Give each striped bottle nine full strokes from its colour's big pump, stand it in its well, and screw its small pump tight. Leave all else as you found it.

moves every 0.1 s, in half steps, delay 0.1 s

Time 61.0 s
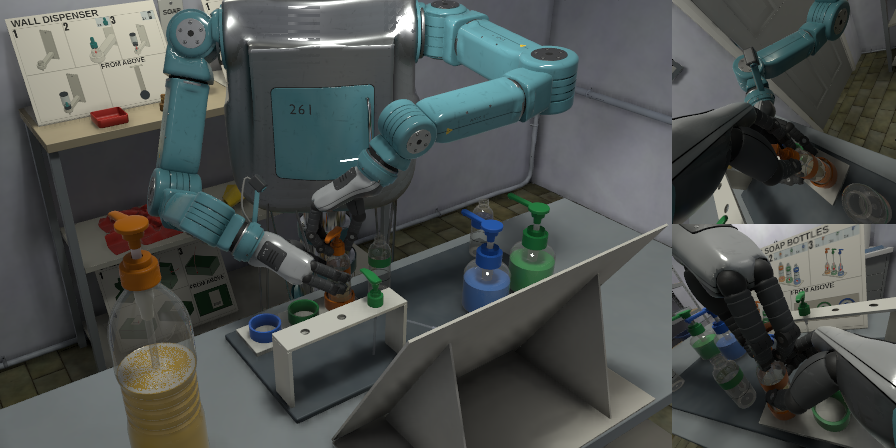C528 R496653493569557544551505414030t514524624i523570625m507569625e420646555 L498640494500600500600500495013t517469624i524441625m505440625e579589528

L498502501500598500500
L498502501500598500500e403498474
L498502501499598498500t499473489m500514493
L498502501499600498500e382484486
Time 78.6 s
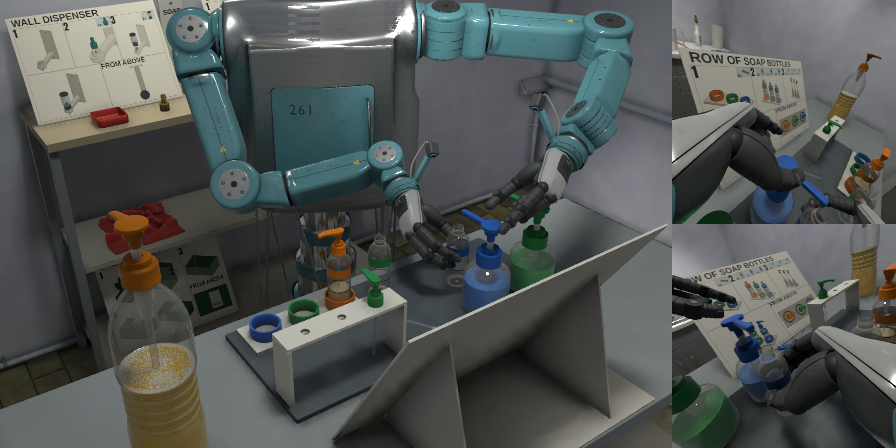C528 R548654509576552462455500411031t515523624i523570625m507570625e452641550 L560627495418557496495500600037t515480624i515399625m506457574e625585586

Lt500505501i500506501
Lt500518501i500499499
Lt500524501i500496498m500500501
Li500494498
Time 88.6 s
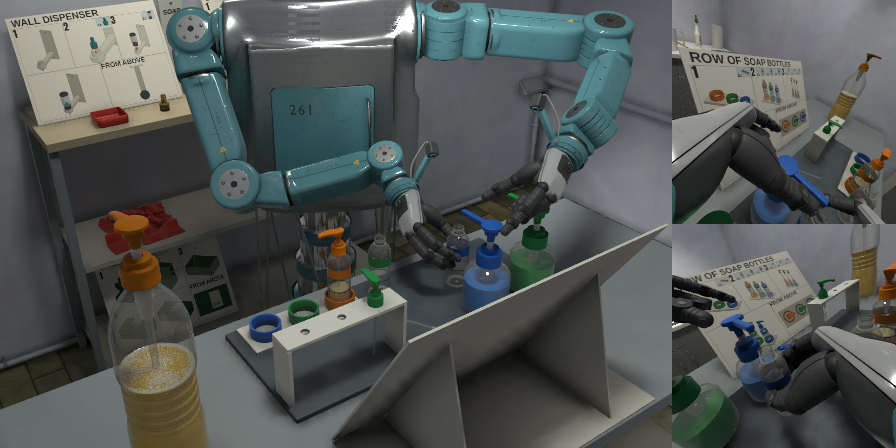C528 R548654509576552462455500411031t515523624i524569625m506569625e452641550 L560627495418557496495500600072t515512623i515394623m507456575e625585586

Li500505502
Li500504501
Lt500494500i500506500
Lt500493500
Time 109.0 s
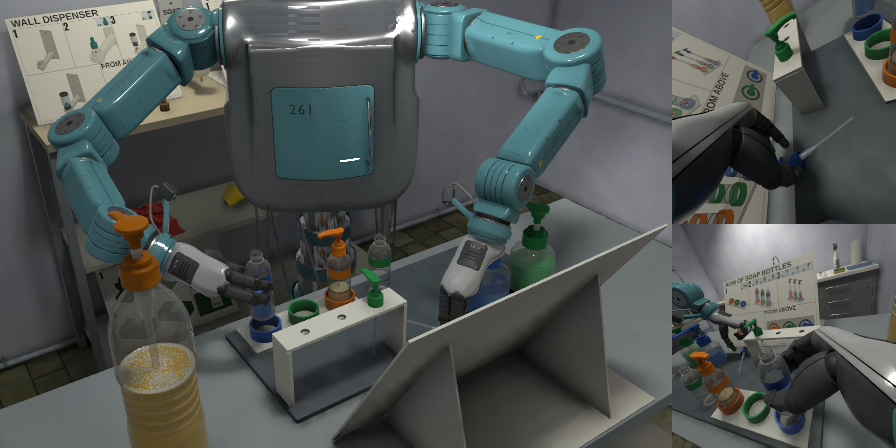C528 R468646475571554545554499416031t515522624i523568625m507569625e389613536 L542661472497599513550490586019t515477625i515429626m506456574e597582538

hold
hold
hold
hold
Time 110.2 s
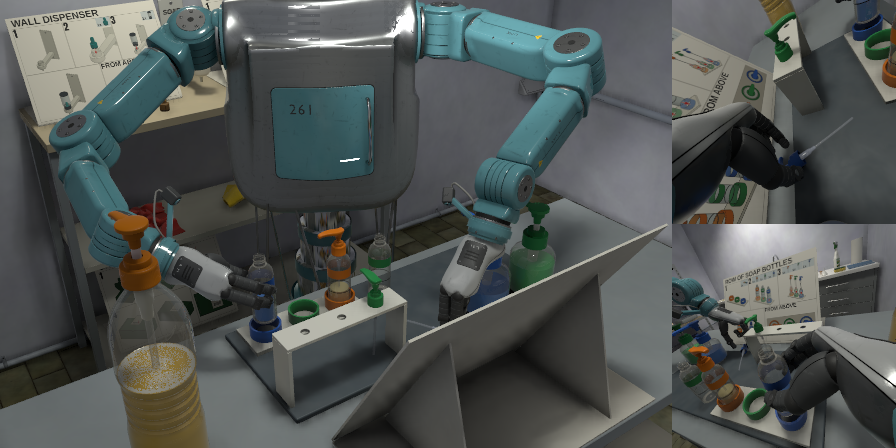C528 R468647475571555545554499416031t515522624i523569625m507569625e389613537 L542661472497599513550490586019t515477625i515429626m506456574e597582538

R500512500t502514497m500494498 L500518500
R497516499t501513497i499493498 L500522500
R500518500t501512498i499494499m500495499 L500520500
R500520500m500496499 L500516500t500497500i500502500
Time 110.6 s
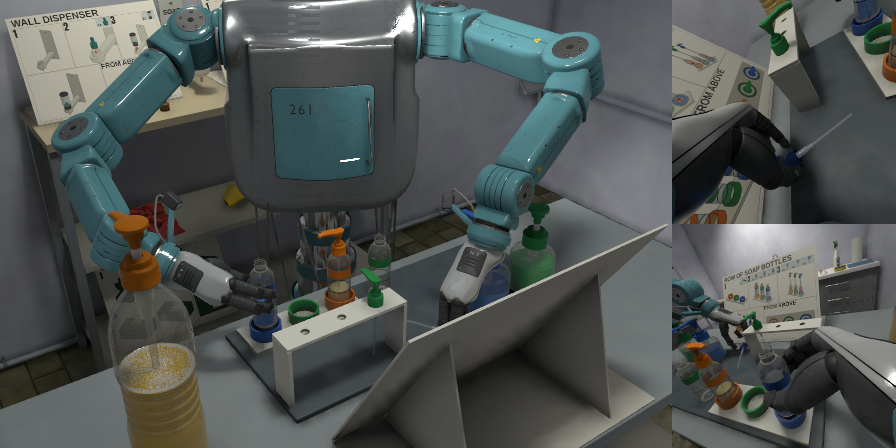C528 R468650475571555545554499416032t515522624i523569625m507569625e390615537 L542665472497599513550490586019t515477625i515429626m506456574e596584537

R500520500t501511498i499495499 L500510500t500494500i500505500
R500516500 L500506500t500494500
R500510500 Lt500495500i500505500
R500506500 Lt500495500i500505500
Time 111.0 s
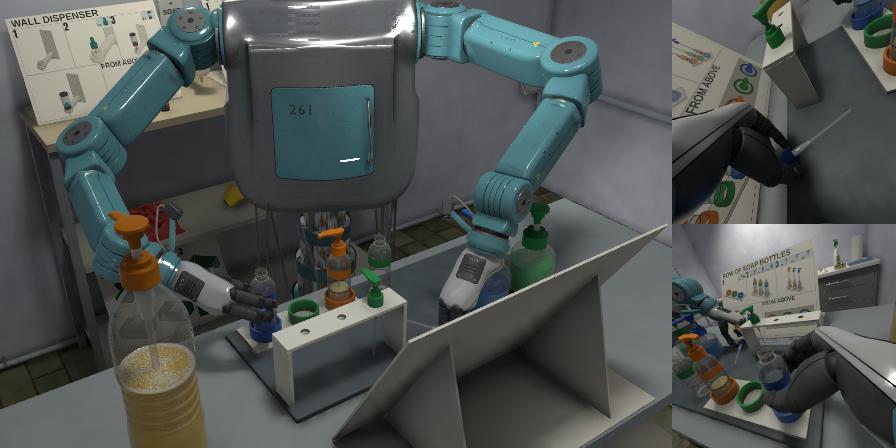C528 R468654475571555545554499416033t515522625i523569625m507569625e391616537 L542667472497599513550490586012t515472625i516433626m506456574e596585537

Li500506500
Lt500498499i500503499
Lt500494498i500506498m500500498
Lt501490497i502509497m500500497
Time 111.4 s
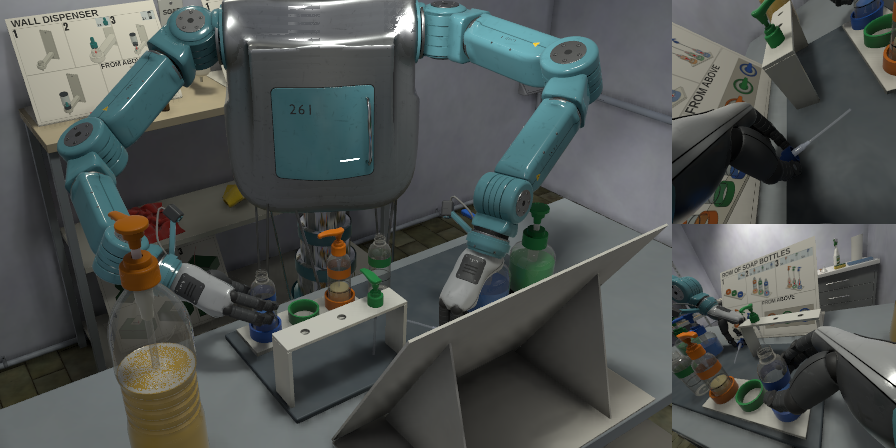C528 R468654475571555545554499416033t515522625i523569625m507569625e392616537 L542667472497599513550490586010t515471625i515436626m506456574e596585537

L500498500t501489497i502510497
L500476500t501489497i502510497m500500497
L500450500i501510497m500500497
Rt500510498i500495499 L493434499494504496500m500500497
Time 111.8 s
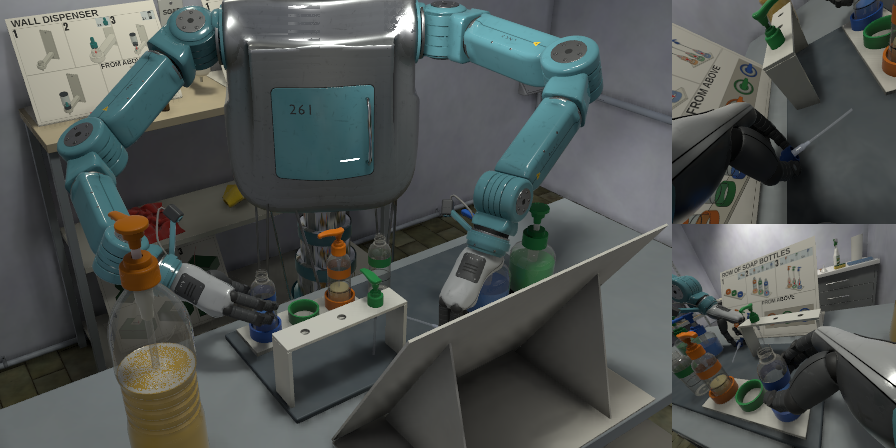C528 R468654475571555545554499416033t515522625i523569625m507569625e392616537 L542664472497599513550490586008t515470624i516437625m507456571e597583538

L482432500485510492500m500500497
L476440501477514489500e502456504
L473450500473518486500m500500497
L470456499472520487500
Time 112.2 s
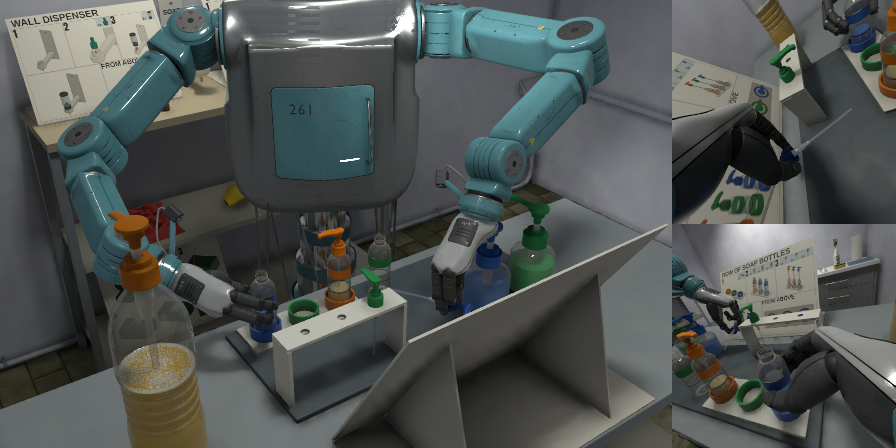C528 R468654475571555545554499416033t515522624i524569625m507569625e392616537 L539650471504600500556498583008t515470624i516437625m507456567e598574539

L469458500472518487500m500500497
L471456501472518487500
L471456501472520487500
L471458501472520487500m500499498
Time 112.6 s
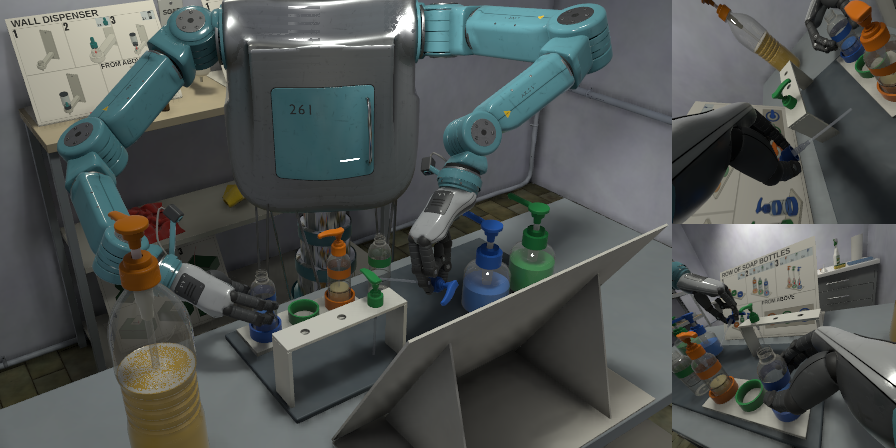C528 R468654475571555545554499416033t515522624i524569625m507569625e392616537 L532641470512597477568509573008t515470624i516437625m507456564e598571540

L470458499472518487500
L473458500472518487500
L471458501472518487500e495488498
L471460501472518487500
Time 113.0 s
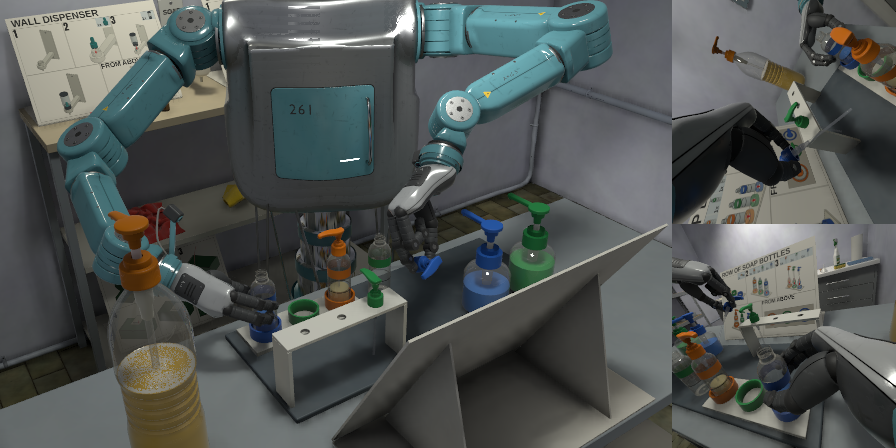C528 R468654475571555545554499416033t515522624i524569625m507569625e392616537 L526631469517588455578516560009t515470624i516437625m507455562e598570540

L469464500471520485500
L457468503471520485500
L444476509472518487500
L435480514472518487500
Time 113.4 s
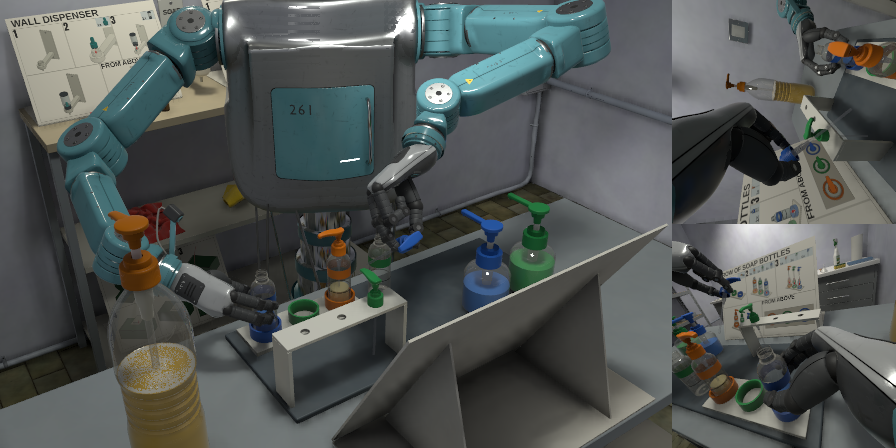C528 R468654475571555545554499416033t515522624i524569625m507569625e391616537 L518623469517574435588519544009t515470624i516437625m507455562e595570538

L430484516472518487500e463506474
L429484514472518487500
L429486514472520487500
L429486514472520487500
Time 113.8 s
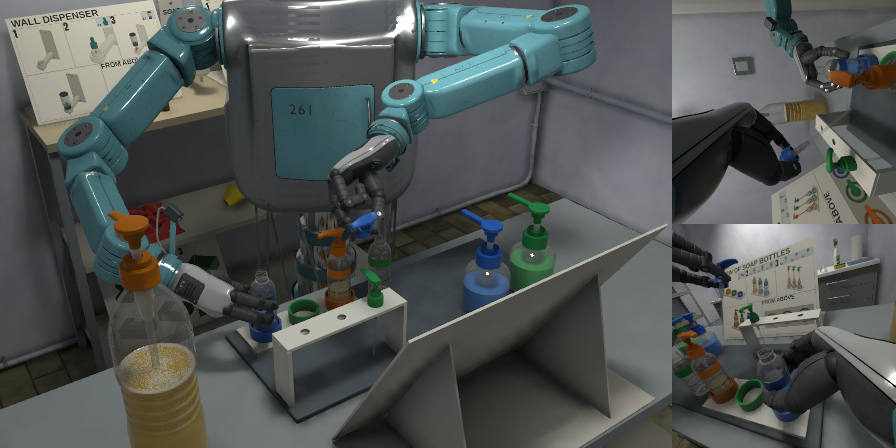C528 R468654475571555545554499416033t515522624i524569625m507569625e392616537 L503618472514557419594517528009t515470624i516437625m507455562e586572532

L429484514471520485500
L430484512471518485500e447502477
L430484512472518487500e450500480
L431486514472520487500e449500482
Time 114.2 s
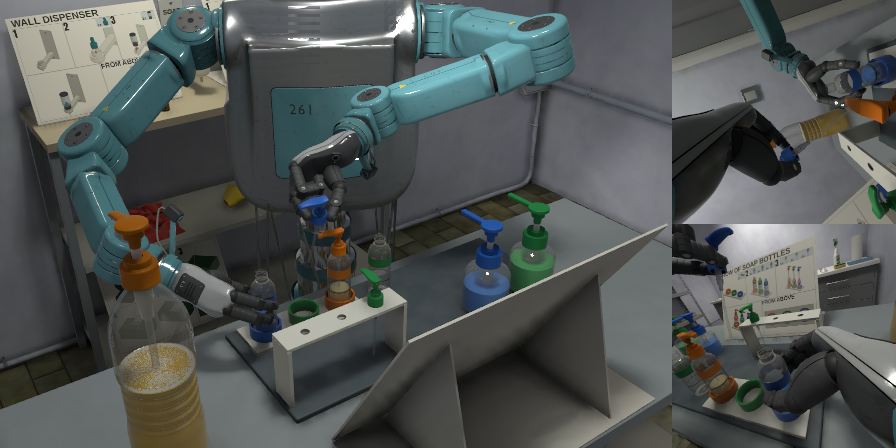C528 R468654475571555545554499416033t515522624i524569625m507569625e392616537 L487614474506537407599511511009t515470624i516437625m507455562e575573527

L433486513472518487500e453500485
L439486512474516488500e452500488
L447490510477516489500e463502492
L462500505483512493500e472508493
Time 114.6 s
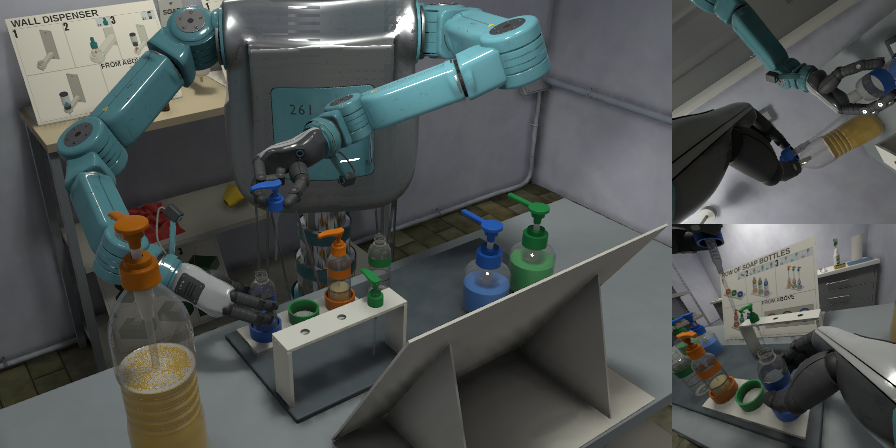C528 R468654475571555545554499416033t515522624i524569625m507569625e391616537 L473610477496517402600503497009t515470624i516437625m507455562e565573524

L478510504489506496500
L490512503
L498506501500502500500
hold
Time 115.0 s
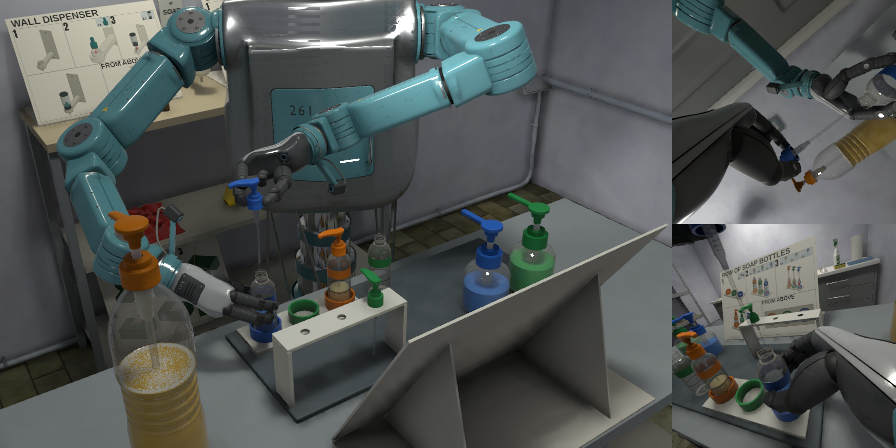C528 R468654475571555545554499416033t515522624i524569625m507569625e391616537 L469612477492511401600500492009t515470624i516437625m507455562e563575524

hold
L504508498498500501500
L506516499496500502500
L506520499
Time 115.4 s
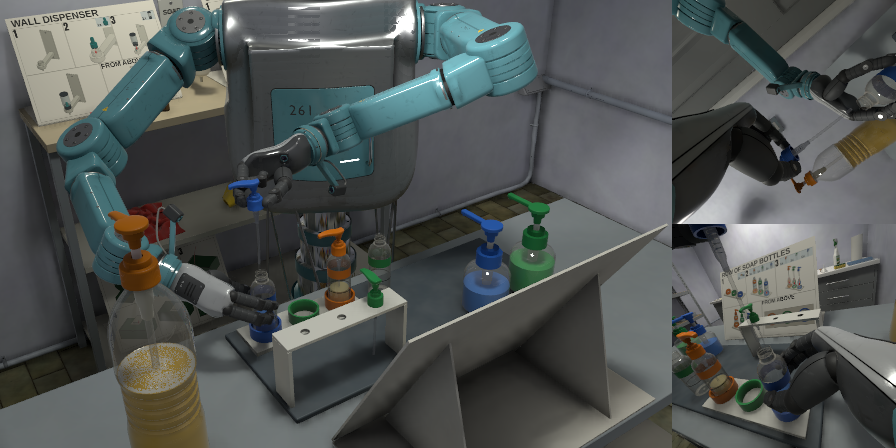C528 R468654475571555545554499416033t515522624i524569625m507569625e391616537 L469613477492510401600500492009t515470624i516437625m507455562e564577523

L504520498
L499526498
L499534498
L498546501e488530499
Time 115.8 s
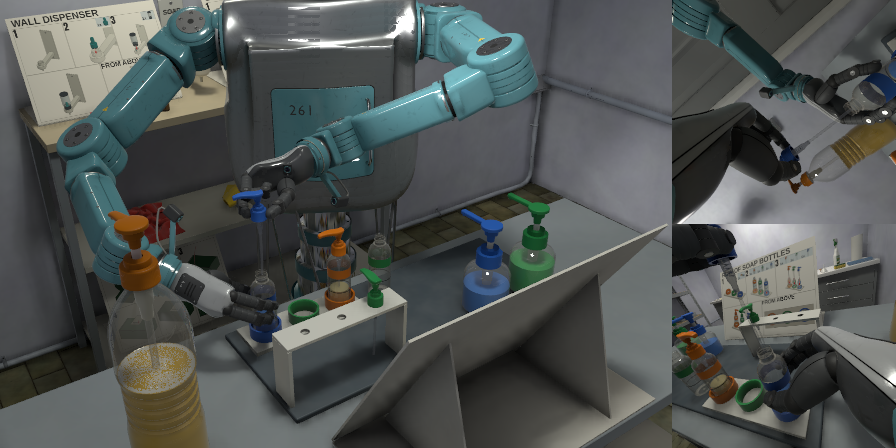C528 R468654475571555545554499416033t515522624i524569625m507569625e391616537 L469618477492509401600501492009t515470624i516437625m507455562e563582523

L498558501e492550502
L497564499e501570506
L499564498
L500550500
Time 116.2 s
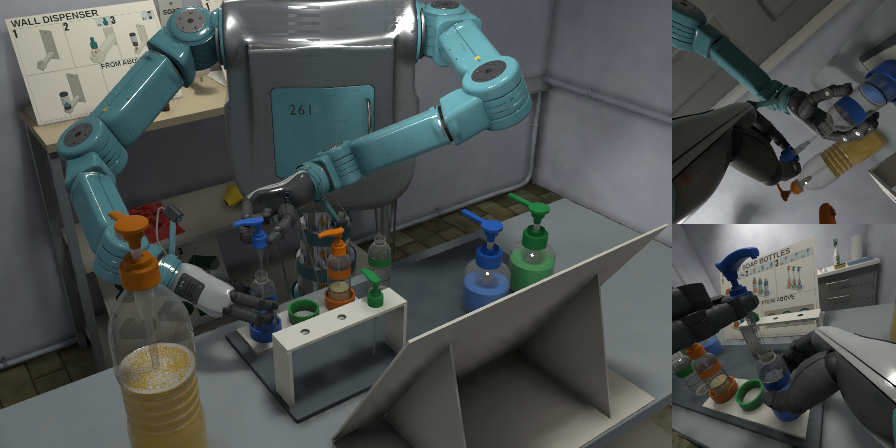C528 R468654475571555545554499416033t515522624i524569625m507569625e391616537 L469630477492509401600501492009t515470624i516437625m507455562e563594524

L498536501
L498522501
L500512500
hold
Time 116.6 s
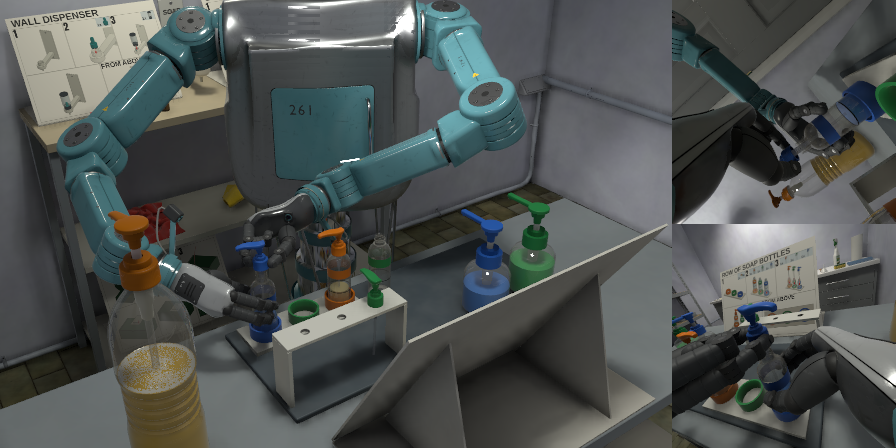C528 R468654475571555545554499416033t515522624i524569625m507569625e391616537 L469637477492509401600501492009t515470624i516437625m507455562e562599525

hold
hold
L500502500
L500506500498500501500
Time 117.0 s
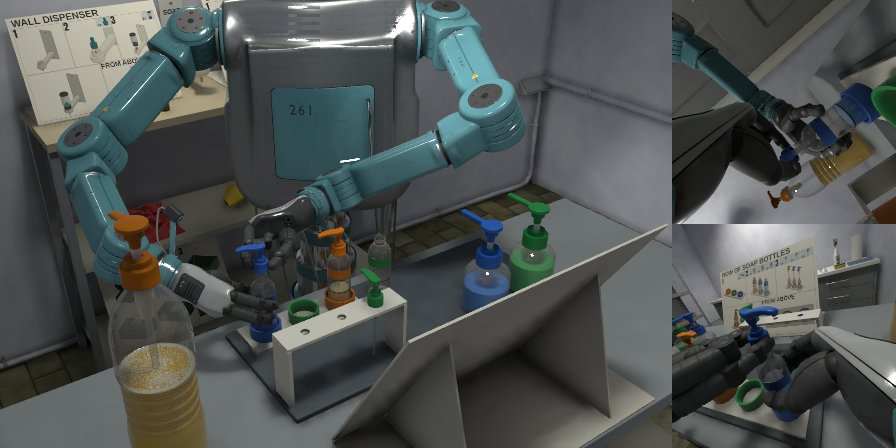C528 R468654475571555545554499416033t515522624i524569625m507569625e391616537 L469638477492509401600501492009t515470624i516437625m507455562e562599525

L500508500
L500506500498500501500
L500506500
L500506500
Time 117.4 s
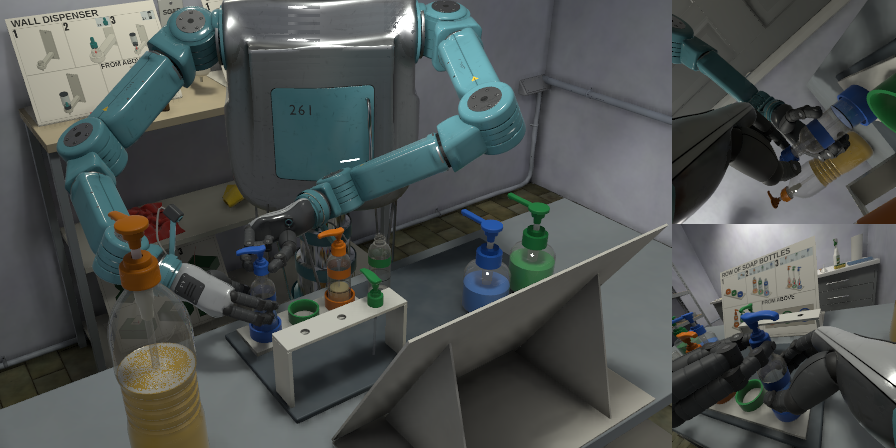C528 R468654475571555545554499416033t515522624i524569625m507569625e391616537 L469639477492508401600501492009t515470624i516437625m507455562e562600526

L500506500e504514505
L500506500e505520506
L502506499e505516506
L502506499
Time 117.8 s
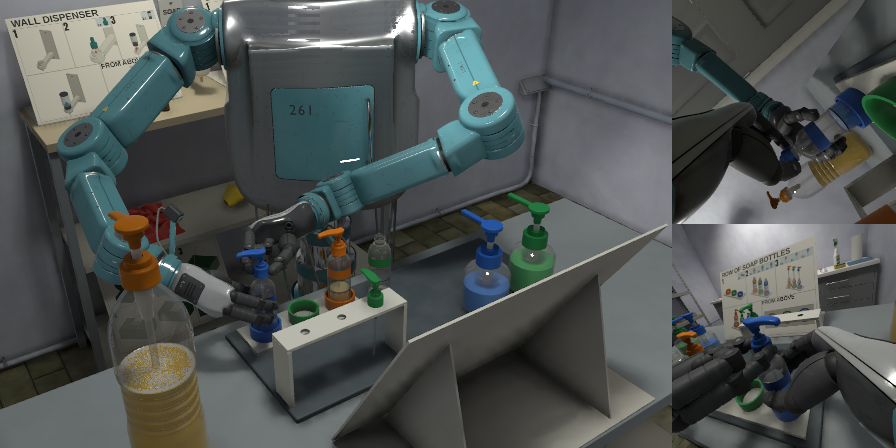C528 R468654475571555545554499416033t515522624i524569625m507569625e391616537 L469640477492508401600501492009t515470624i516437625m507455562e563604527

L500506500
hold
L500504500
hold
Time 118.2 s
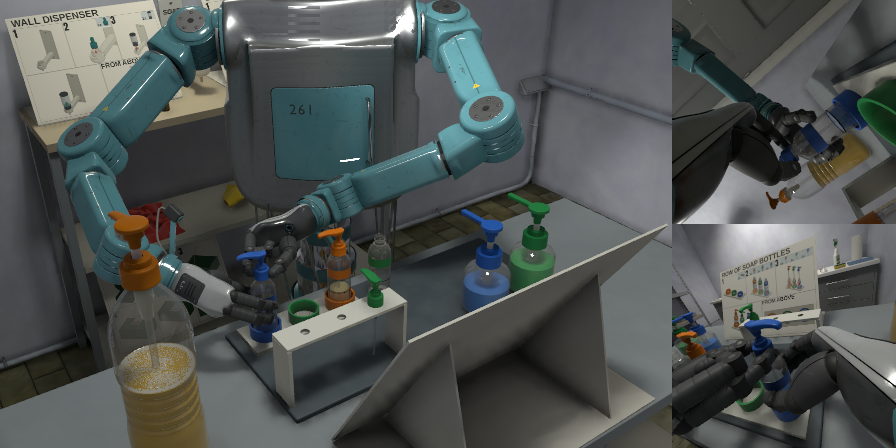C528 R468654475571555545554499416033t515522624i524569625m507569625e392616537 L469641477492508401600501492009t515470624i516437625m507455562e563604527

hold
L501502502t502492498i501508498
L502502504t500497499i500503499
L502502513t500501500i500499500
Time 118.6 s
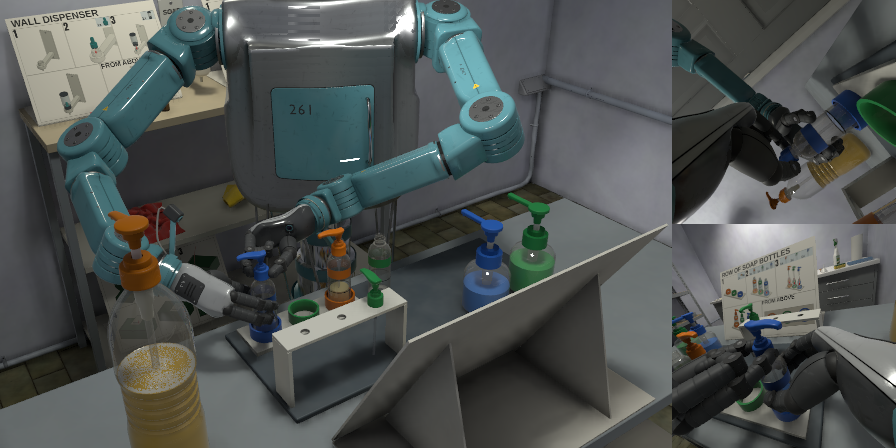C528 R468654475571555545554499416033t515522624i524569625m507569625e392616537 L469641477492508401600501492009t515470624i515436625m507455562e563604527

L502498523
L503488534t500501500
L502474537t500503500i500498500m500500502
L502458528t500509500i500492500m500501506e505476493
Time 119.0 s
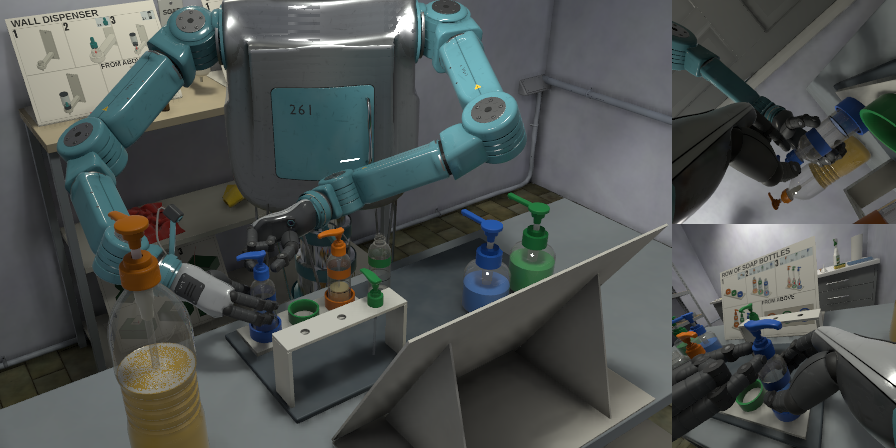C528 R468654475571555545554499416033t515521624i524569625m507569625e391616537 L470640483491508401600501491010t515471624i515435625m507455562e564604527

L501448515t501511500i500489500e505466491
L500450509m500500506e503466492
L501454506m500500506
L500462504t500502500
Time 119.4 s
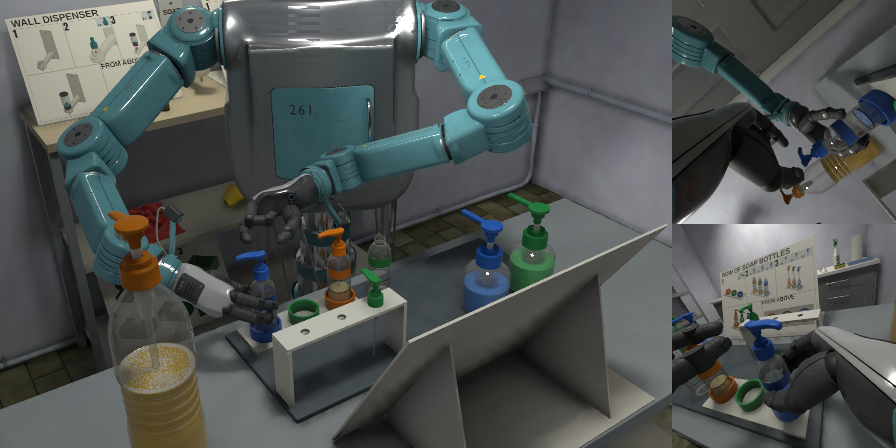C528 R468654475571555545554499416033t515521624i524569625m507569625e391616537 L470630487491508401600501491026t515481624i515425625m507456569e566597525

L499472503m499501504
L501486502
hold
L500500500
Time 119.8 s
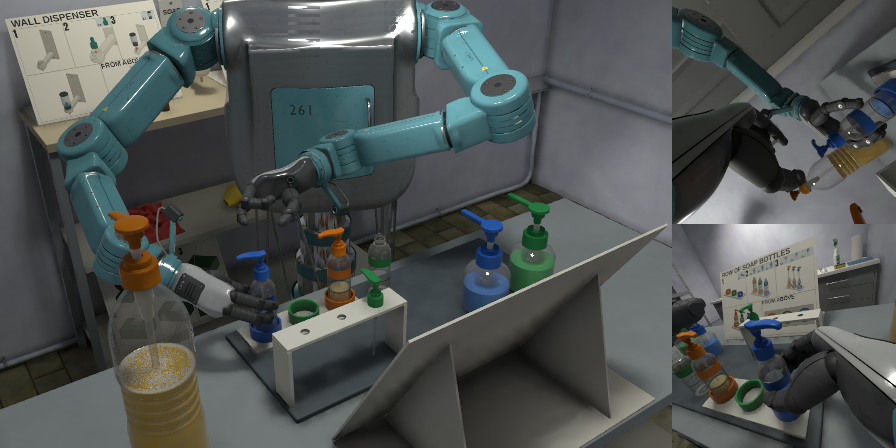C528 R468654475571555545554499416033t515521624i524569625m507569625e391616537 L470625487492508401600501492027t515482624i515424625m506457574e566595525

hold
hold
L500500500t500503501i500495501m500500504
Lt500512502i502489502m499496521
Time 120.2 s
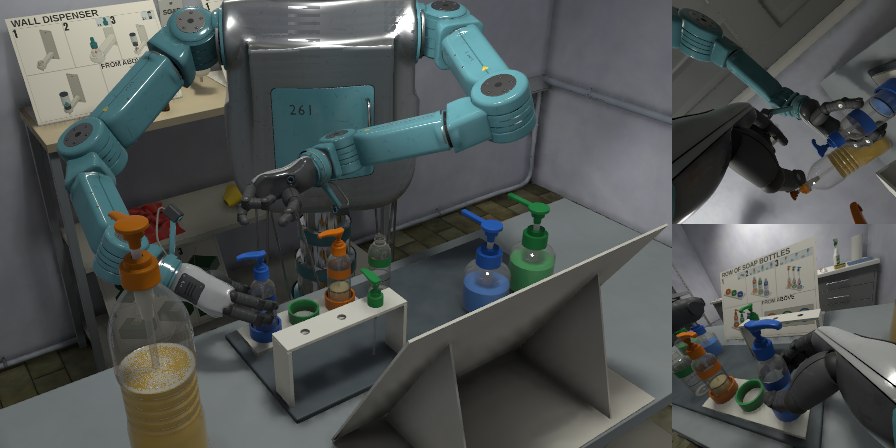C528 R468654475571555545554499416033t515521624i524569625m507569625e391616537 L470625487492508401600501492027t515482624i515424625m506457574e566595525

Lt500521501i505478501m499475543
Lt500523499i504478499m500451545
Lt500519497i505486498m501442529
Li505492498m501464511
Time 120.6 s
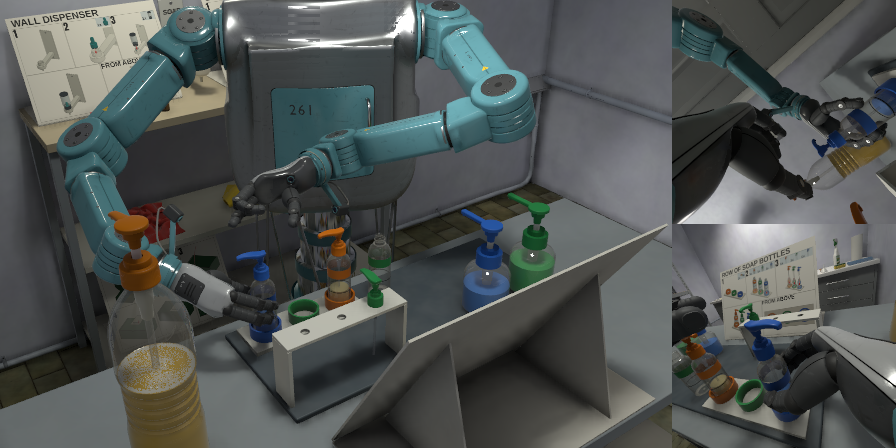C528 R468654475571555545554499416033t515521624i524569625m507569625e391616537 L470625487492508401600501492077t515505625i520400626m505425622e566595525

Li504495498m501479500
hold
L500500500501498502500t500497501i500502500m500501499
L498498496506490508500t500491501i500507500m500510500
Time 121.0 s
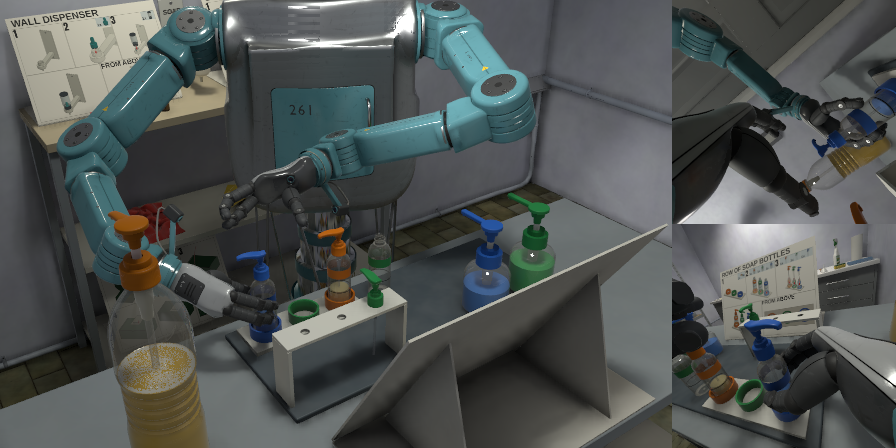C528 R468654475571555545554499416033t515521624i524569625m507569625e391616537 L470625487492508401600501492096t515512623i524398626m506395625e566595525

L497498495514480515500t500489501i500509499m500512500
L495498494519476520500t500488500m500512500
L495496494519476522500t500489500i500508499m500512500
L496496493519476522500t500488500i500511500m500512500e471516501
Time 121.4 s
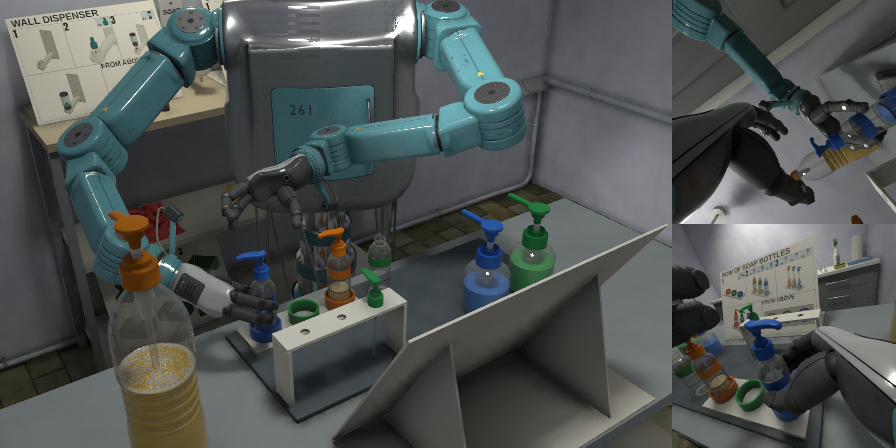C528 R468654475571555545554499416033t515521624i524569625m507569625e391616537 L470624486504518402599513507075t515499624i524408625m506409625e561600525

L497496495519476520500t500486500i500513500m500512500
L496496493519476520500t500488500i500512500m500510500
L496496493519476520500t500491500i500505500m500505500
L496496493517476521500t500497500i500504500m500504500
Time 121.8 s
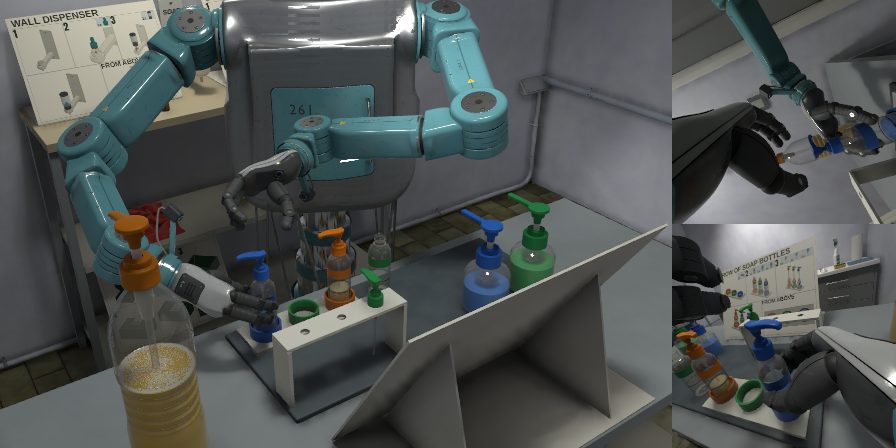C528 R468654475571555545554499416033t515521624i524569625m507569625e392616537 L470624485517534408593525527047t515485624i523423625m506423625e555604526

L496496493517476521500t500498500
L498496492519476520500i500502500m500503500
L496496493519478520500m501500500
L498498492519478520500t500497500i500501500m500501500
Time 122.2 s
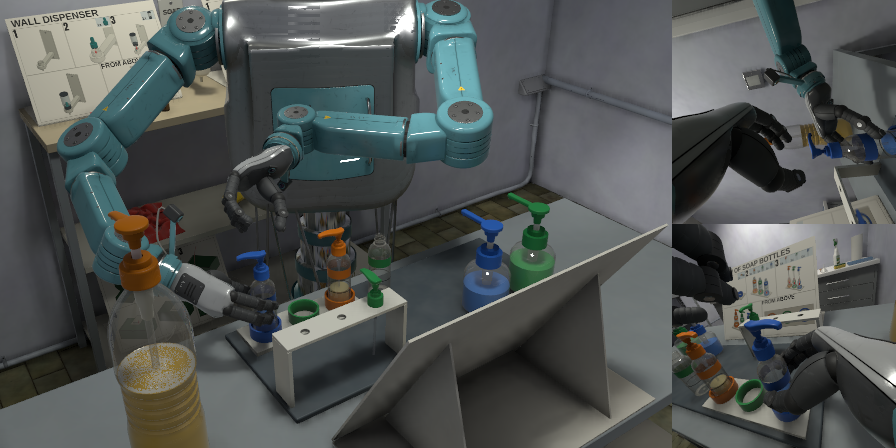C528 R468654475571555545554499416033t515521624i524569625m507569625e392616537 L470624483527550418582534547041t515482624i523425625m506426625e549608527

L498496492517476521500t500499500m500499500e472504502
L498496492518476523500e472490498
L497496490519476520500e475480494
L497496490519476520500e476478496
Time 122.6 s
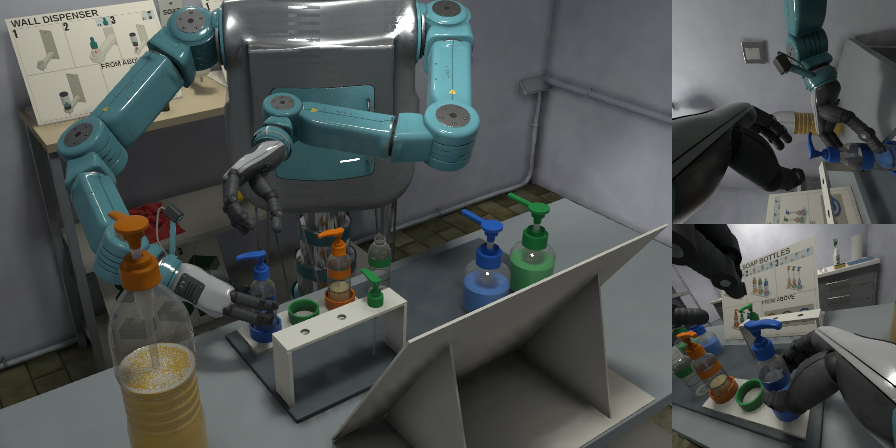C528 R468654475571555545554499416033t515521624i524569625m507569625e391616537 L469624482531565431566538565040t515481624i523426625m506425625e543606527

L498496492519476520500e478478495
L500496491519476520500e482476495
L500496491519478520500e485478496
L500496491519476522500e485476496
